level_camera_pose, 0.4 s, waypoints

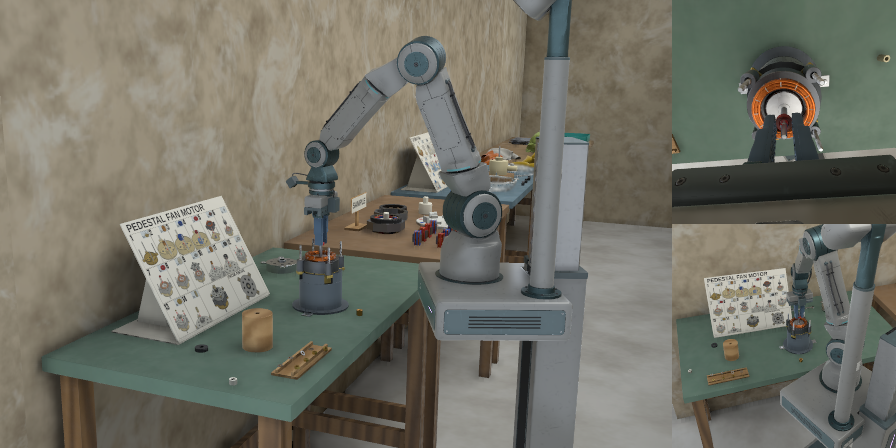R -34 451 1936, 0 100 1, 38 0 92, 16. Base. Camera 1450, 0 21 98, 100 -1 0
R491613734500600501538500592016 B500500500

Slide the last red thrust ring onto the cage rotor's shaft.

R491620734499600501538500592015
